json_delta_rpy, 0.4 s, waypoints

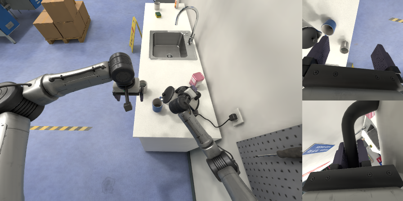R 615 -227 276, 75 -58 -31, -2 45 -89, 23. L 495 102 382, 0 0 -100, 0 100 0, 94. Camera 226 2 823, 49 1 -87, 2 -100 0

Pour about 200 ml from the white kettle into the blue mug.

{"right": {"position": {"x": 3.4, "y": 28.1, "z": -4.0}, "rotation": {"roll": -8.4, "pitch": 0.5, "yaw": -0.1}, "grip": 0.00}, "left": {"position": {"x": 0.9, "y": 0.0, "z": 0.5}}}
